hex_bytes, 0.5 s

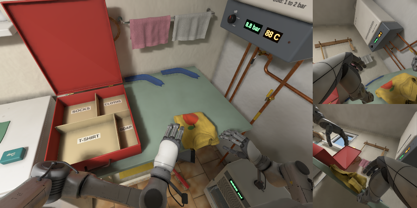R 326 626 347, -65 44 62, -31 -90 30, 65, tips 12 10 134, 25 92 135, 7 92 135, -11 92 131. L 84 509 296, 32 56 76, -14 83 -55, 79, tips 11 -3 134, 25 -98 136, 7 -98 136, -12 -99 132. Base. Head -12 46. Camera 648, 0 72 69, 100 0 0

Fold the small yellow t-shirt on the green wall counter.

8008008008008008005EE800800800800800800800800800800800800A40B56AF99577DA8A23BB800800800800800800800800800800800800800800800800800
